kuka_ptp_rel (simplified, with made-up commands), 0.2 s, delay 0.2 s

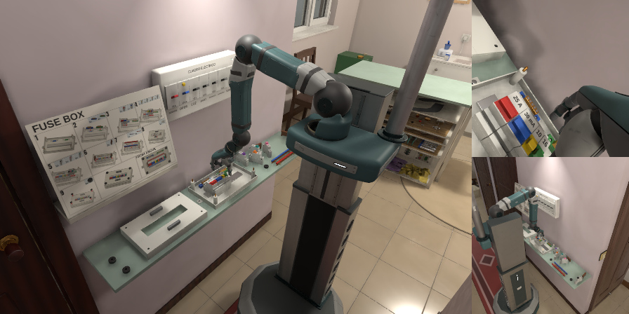R joints 88 68 116 -38 -12, 71 -441 98, -11 4 -99, 21 -98 -6, 50, tips 15 2 125, 15 91 126, 6 44 74. Torso joints 888. Base. Camera 889 341 936, -63 -54 -56, -66 75 3

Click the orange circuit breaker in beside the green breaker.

PTP_REL {A1 -2.85, A2 -1.27, A3 -1.60, A4 6.32, A5 -9.54}
GRIP(52.7)
